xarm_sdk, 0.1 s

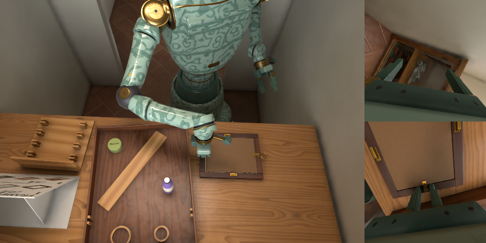R 529 -229 838, 3 5 -100, 91 -41 1, 22. L 295 265 704, 82 2 -57, 57 2 82, 110. Base. Camera 896 -466 1800, -47 19 -86, 39 92 -1
right.set_servo_cartesian([528.9, -228.8, 837.9, 179.3, -3.2, 65.6])
right.set_gripper_position(172)
left.set_servo_cartesian([295.4, 265.2, 704.0, 124.7, 0.4, 91.5])
left.set_gripper_position(850)
base.move(0.0, 0.0, 0.0)

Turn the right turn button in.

right.set_servo_cartesian([539.6, -223.6, 845.9, 179.3, -3.2, 65.6])
left.set_servo_cartesian([295.4, 265.2, 704.1, 124.7, 0.4, 91.5])
base.move(0.1, -0.1, 0.0)
